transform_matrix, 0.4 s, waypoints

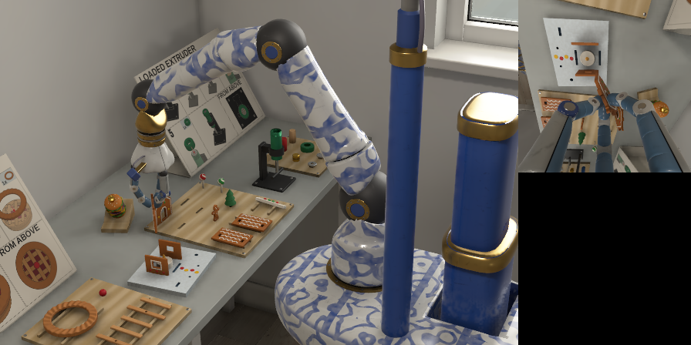R 544 39 135, 7 -1 -100, 93 -36 6, 2, tips 0 -7 146, 11 6 147, -6 3 146. Base. Camera -475 1357 1085, 44 -76 -48, -88 -48 -4
matrix: 0.361 0.930 0.065 0.544 0.932 -0.361 -0.006 0.039 0.018 0.063 -0.998 0.135; gripper: 0.002; thumb: 0.000 -0.007 0.146; index: 0.011 0.006 0.147; middle: -0.006 0.003 0.146
base: 0.000 0.000 0.000

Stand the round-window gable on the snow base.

matrix: 0.623 0.779 0.071 0.541 0.781 -0.625 -0.004 0.066 0.041 0.058 -0.997 0.130; gripper: 0.000; thumb: 0.000 0.000 0.142; index: -0.001 -0.001 0.140; middle: 0.004 -0.002 0.140
